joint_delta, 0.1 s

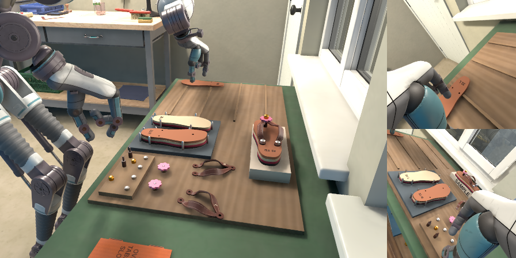R joints 80 93 -66 131 -105 41 -170, 533 -369 136, 0 0 -100, 85 53 0, 12, tips 22 35 153, 23 81 155, 8 55 93. L joints 111 50 -101 122 55 -108 144, 624 250 83, 2 -2 -100, -32 -95 1, 46, tips 22 -12 153, 21 -104 155, 9 -54 93. Torso joints 414. Base. Camera 880 -910 464, -21 86 -47, 97 23 0

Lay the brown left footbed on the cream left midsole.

R500499499499500500500501t500500500i500500500m500500500 L478519523455563464593501t500500500m500500500 B500500500
